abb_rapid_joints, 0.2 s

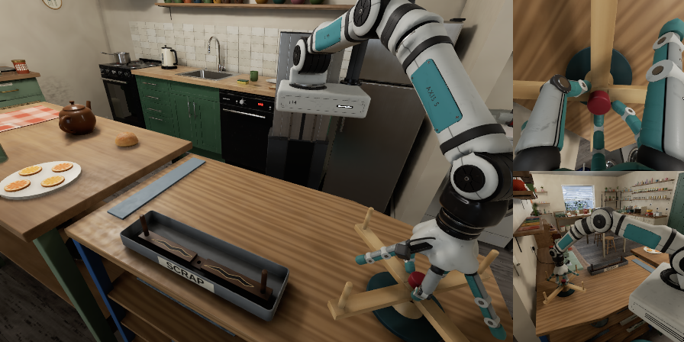R joints -20 64 63 0 53 -131, 702 237 87, 0 0 -100, -87 49 0, 47, tips 0 -32 147, 111 -36 131, 19 26 147, -18 26 146, -112 -37 130. Torso joints 822. Camera 1040 -64 510, -85 -10 -52, -15 99 4
MoveAbsJ [-20.2,63.7,63.0,0.0,53.1,-130.6], vmax, fine, tool0;
g_MoveTo 47.4;
Set_thumb [0.0,-31.7,146.7];
Set_index [110.7,-35.8,131.2];
Set_middle [18.5,25.8,146.8];
Set_ring [-18.2,25.8,146.1];
Set_little [-112.5,-36.6,129.5];
Set_torso [822.4];

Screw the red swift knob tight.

MoveAbsJ [-20.2,63.8,62.9,0.0,53.2,-156.3], vmax, fine, tool0;
g_MoveTo 38.3;
Set_thumb [0.0,-25.7,146.7];
Set_index [113.4,-36.7,128.5];
Set_middle [15.0,20.3,146.8];
Set_ring [-15.7,21.3,147.1];
Set_little [-111.8,-36.3,129.6];
